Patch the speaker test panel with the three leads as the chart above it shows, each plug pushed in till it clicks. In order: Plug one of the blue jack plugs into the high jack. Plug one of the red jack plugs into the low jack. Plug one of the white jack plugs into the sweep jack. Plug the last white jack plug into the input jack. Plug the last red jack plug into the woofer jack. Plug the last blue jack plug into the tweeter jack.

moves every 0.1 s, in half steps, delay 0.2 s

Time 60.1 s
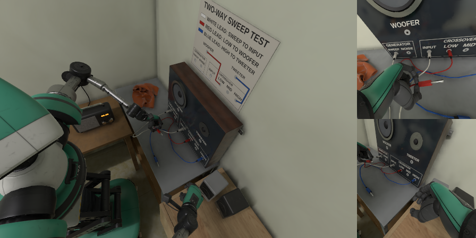C552 R525697298479592532567489574019t515530624i521564625m504564625r488565622l472567609e478599220 L486713391523591464447481418000t517463606i523447608m506455563r490457556l478459551e388642424

L511454539490420510500e552514496
L517462536488422510500
L523470534489426508500
L528482529489434506500
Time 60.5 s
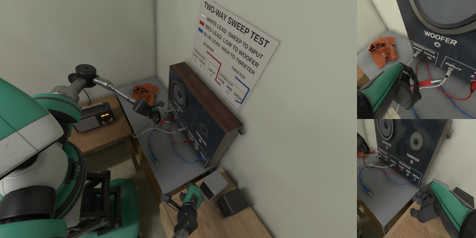C552 R525697298479592532567489574019t515530624i521564625m504564625r488565622l472567609e478599220 L489703399536590474501472404000t517462606i520447608m506455563r490457556l478459551e396644424

L529492525493446503500
L525500516494464501500
L518504509498478498500
L509502504
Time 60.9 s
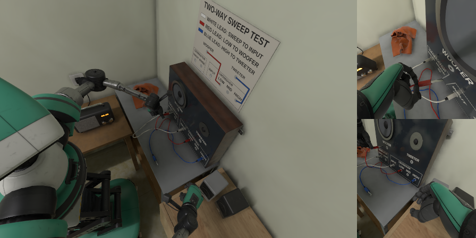C552 R525697298479592532567490574019t515530624i521564625m504564625r488565622l472567609e478599220 L496699407542590487548466419000t517462606i520447608m506455563r490457556l478459551e409649421

L502500502500496500500t502494498i500507496
Lt501496499i499505497
Li500505497
Lm500500501
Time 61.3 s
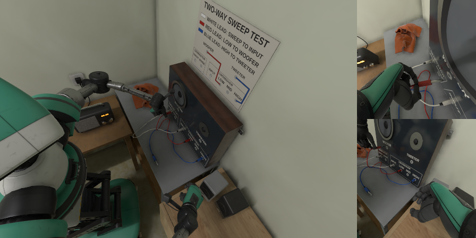C552 R525697298479592532567489574019t515530624i521564625m504564625r488565622l472567609e478599220 L497700408543590490553466423000t517463606i520447609m506455563r490457556l478459551e411650420

hold
L500500500
L504504501
L509508502
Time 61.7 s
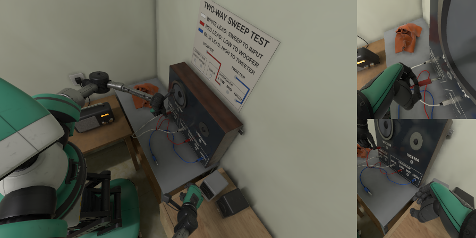C552 R525697298479592532567489574019t515530624i521564625m504564625r488565622l472567609e478599220 L497700407543590490553466423000t517463606i519446609m506455563r490457556l478459551e411650420

L513508506500502498500
L516506507
L516502507
L516498507
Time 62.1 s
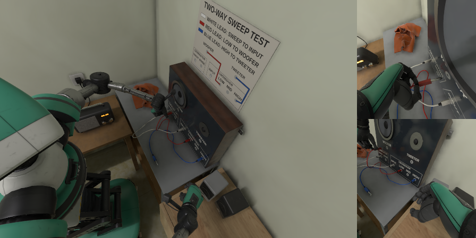C552 R525697298479592532567489574019t515530624i521564625m504564625r488565622l472567609e478599220 L500701408544589489552465422000t517463606i519446609m506455563r490457556l478459551e412651419

L514496508
L513494506502500498500
L509490502505500495500
L506486499507502493500
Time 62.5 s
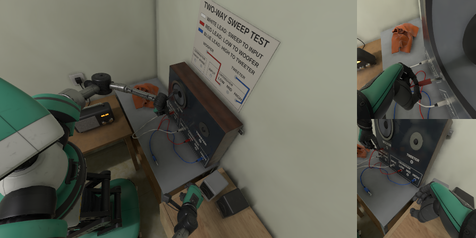C552 R525697298479592532567489574019t515530624i521564625m504564625r488565622l472567609e478599220 L502701410543589489552465422000t517463606i519446609m506455563r490457556l478459551e414651419

L502486498506502491500
L502488498504502491500
hold
hold
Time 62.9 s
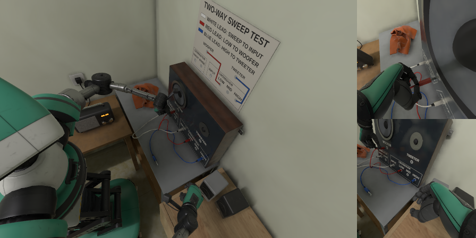C552 R525697298479592532567489574019t515530624i521564625m504564625r488565622l472567609e478599220 L504699410547588492550465421000t517463606i519446609m506455563r490457556l478459551e414651419

hold
hold
L502498502502502498500
L505498503505502495500
L509500506506502491500
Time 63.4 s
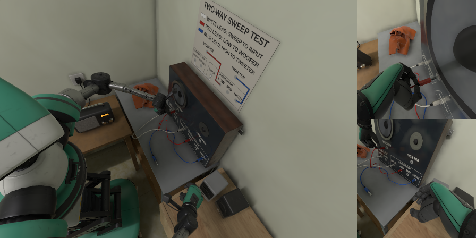C552 R525697298479592532567489574019t515530624i521564625m504564625r488565622l472567609e478599220 L504698410549587492549465420000t517463607i519446609m506455563r490457556l478459551e413651419

L516498507506502491500
L520498510505502493500t501495497i501506496
L523498512t501494497i501507496
L523500512t501493496i501508495
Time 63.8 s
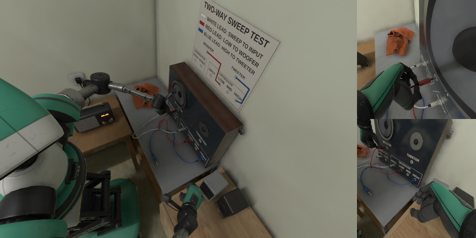C552 R525697298479592532567489574019t515530624i521564625m504564625r488565622l472567609e478599220 L506698411553584495546466418000t517463607i519446609m506455563r490457556l478459551e412651419

L527496513t501492496i501509495m500500499
L527496513t502491496
L523498512t502490495i502510494e513494495
hold
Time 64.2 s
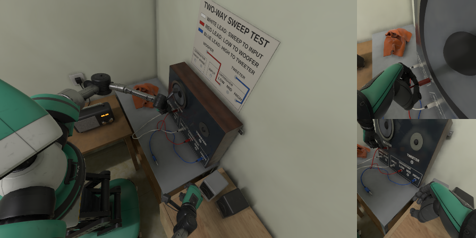C552 R524697298479592533567489574019t515530624i521564625m504564625r488565622l472567609e478599220 L509698412554584495545466418000t517463606i519446608m506455563r490457556l478459551e414652419

hold
hold
hold
L509496504
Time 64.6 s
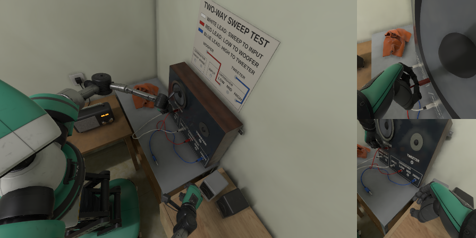C552 R524697298479592533567489574019t515530624i521564625m504564625r488565622l472567609e478599220 L509698413554584495546466418000t517463606i520446608m506455563r490457556l478459551e415651418

L502496500t501495497i500506496m500501503r500501501l500500501
L500496498t501502501i499498498m500502507r500502505l501502503
L499496496t500507502i498491499m500500508r500501506l501502507
L495492497t500508502i498490500m500501508r500501505
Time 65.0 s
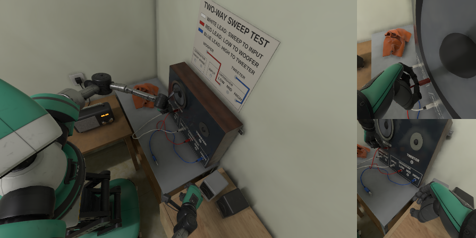C552 R525697298479592532567489574019t515530624i521564625m504564625r488565622l472567609e478599220 L509698413554584495546466418000t517463606i520446608m506455563r490457557l478459551e414651419

L491486498t500507501i498491500m500500506
L481476497502506500500t500502499i499497500r500500502l500500502
L470472493502514502500m500500501r500500502
L459476479506526501500
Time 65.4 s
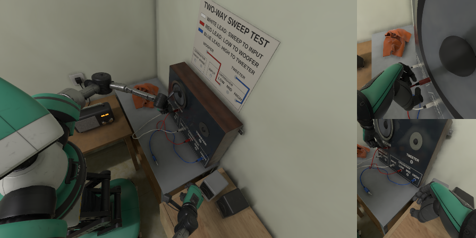C552 R525697298479592532567489574019t515530624i521564625m504564625r488565622l472567609e478599220 L509697412555584495545466418009t518470608i518436608m506457573r490459563l479461558e414650419

L455488464511540502500i500501500r500500502
L453512444514554501500r500501501
L455534431517566503500r500501501
L459554420519574503500
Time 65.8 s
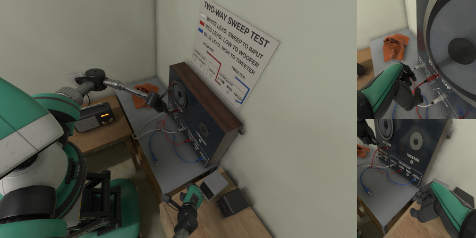C552 R525697298479592532567490574019t515530624i521564625m504564625r488565622l472567609e478599220 L501692408553584490530470410009t518470606i518435608m506457574r490459565l479461559e405647422

L462562416521578502500
L461566412521578502500
L461566412521578502500
L463566411521578502500
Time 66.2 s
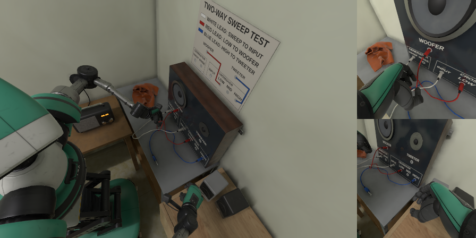C552 R525697298479592532567489574019t515530624i521564625m504564625r488565622l472567609e478599220 L492702392543587477483483403009t518470606i518436608m506457574r490460566l479461559e395645424

L463566411519578503500
L467560419517570503500e502512498
L473552432514560501500
L483536450512544500500
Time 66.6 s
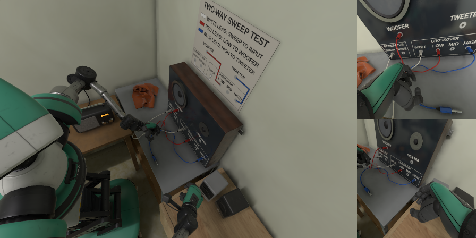C552 R525697298479592532567489574019t515530624i521564625m504564625r488565622l472567609e478599220 L484716374526592471434495425009t518470606i518436608m506457574r490460566l479461559e392647423

L486524468508528500500
L493510485
L497504496500504500500
hold
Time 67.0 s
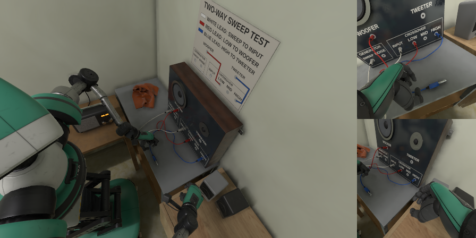C552 R525697298479592532567489574019t515530624i521564625m504564625r488565622l472567609e478599220 L478724362516595472412500452009t518470606i518436608m506457574r490460566l479461559e393650423

hold
L505510493
L510522488
L515540481
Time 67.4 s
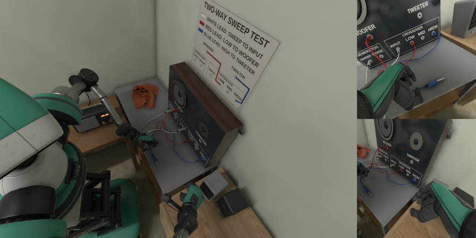C552 R525697298479592532567489574019t515530624i521564625m504564625r488565622l472567609e478599220 L478725362516595472412500453009t518470606i518436608m506457574r490460566l479461559e393650423

L517548481500498500500
L511548484
L506540491500498500500t500497500i500503500
L501528496t500495500i501505500
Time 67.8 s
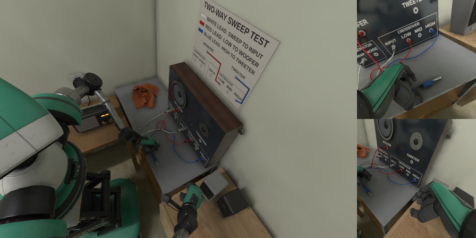C552 R525697298479592532567489574019t515530624i521564625m504564625r488565622l472567609e478599220 L481732359515595472412500452009t518470606i518436608m506457574r490460566l479461559e397656420

L500518498
L500508502500500500500i501505500
L500504502i500505500
hold
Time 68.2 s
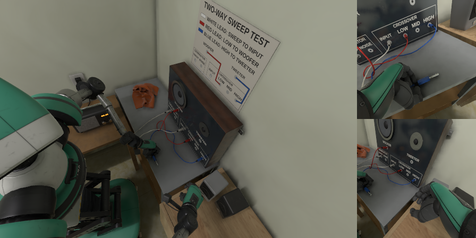C552 R525697298479592532567489574019t515530624i521564625m504564625r488565622l472567609e478599220 L482738358516595472413500452003t518466606i518440608m506457574r490460566l479461559e399660419

Lt499498500i500505500
Lt499497500i500504500
Lt499499500i500502500
Lt500499499i500502499
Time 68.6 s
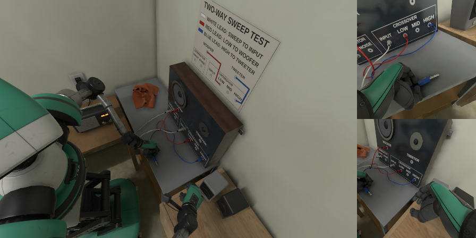C552 R525697298479592532567489574019t515530624i521564625m504564625r488565622l472567609e478599220 L482738358516595472413500452000t518465606i519444608m506457574r490460566l479461559e399660419

Lt500494497i501506496m500500497r500500497l500500498
L498500500t501491496i502509495l501500497
L498494500498498500500m500500497r500500497
L500482502496492501500t500493497i501507497m500500497r500500497l501499498
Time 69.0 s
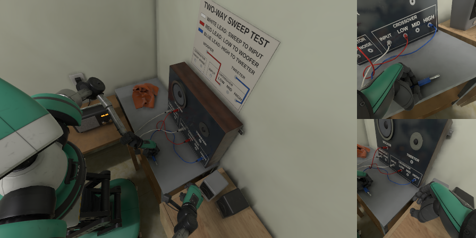C552 R525697298479592532567489574019t515530624i521564625m504564625r488565622l472567609e478599220 L482738358516595472413500452000t518464605i519446607m506457573r490460565l479461559e399660419

L504470501493484503500t500496498i500504498m500500497r500500497l501500498e507488505
L516456497485472505500t500497499i500504499m500500497r500500497l500500498
L529444493479460506500m500500497r500500497l500500498
L545438490473446509500t501495498i501505498m500500497l500500498
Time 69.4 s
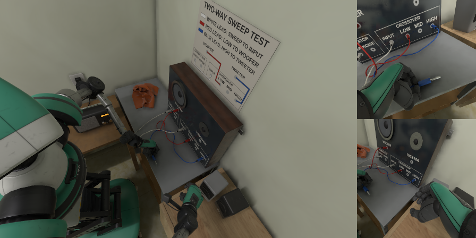C552 R525697298479592532567489574019t515530624i521564625m504564625r488565622l472567609e478599220 L482734358516594469417496445000t517464606i519447607m507457569r490460561l479460555e400659419

L559438487468438512500t501494498i501506497m500500497r500499498l500499498
L568440485464434513500t501493497i501507496m500500497l500499498
L572440484463432511500t501492496m500499498r499499498e572520470
L572440482465432511500t501491495i501508495r499499499l500499499e577516463
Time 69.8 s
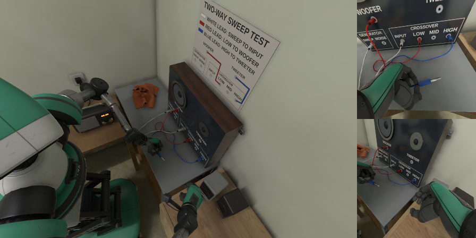C552 R525697298479592532567489574019t515530624i521564625m504564625r488565622l472567609e478599220 L490723356523589460440481423000t517464606i520447608m507457565r491460558l479460553e407661417

L572440482466432513500t501490495i501509495m500499499r499499499
L572440482464432513500r500498499
L572442482463432511500
L569450487467436510500t502490495
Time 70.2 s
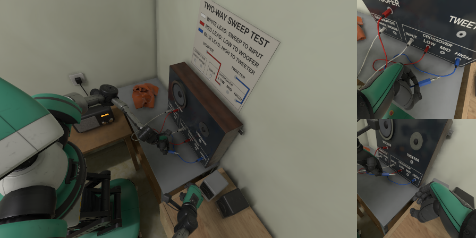C552 R525697298479592532567489574019t515530624i521564625m504564625r488565622l472567609e478599220 L506711352537580453483456412000t517464606i519447608m507456563r490459557l478459551e421665410

L566462494469440510500
L558478503475450509500e546498463
L547490510481460506500e532494474
L530498511486474503500
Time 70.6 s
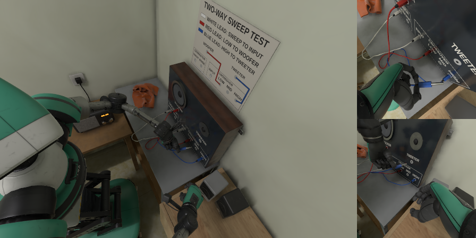C552 R525697298479592532567489574019t515530624i521564625m504564625r488565622l472567609e478599220 L521700349552573456526437427000t516463606i522448608m507455563r490457556l478459551e435667399

L518500509492486501500
L509502506496494501500t502491495
Lt502494497i498505497
Lt502495498i498504498
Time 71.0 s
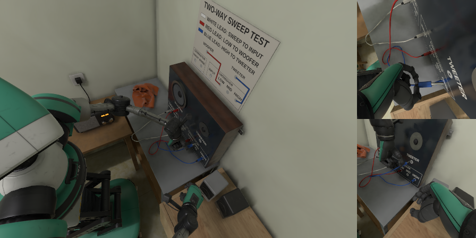C552 R525697298479592532567489574019t515530624i521564625m504564625r488565622l472567609e478599220 L528699351559570459542431441000t516463606i522448608m507455563r490457556l478459551e439666395

hold
hold
Li500505497m500500501
hold
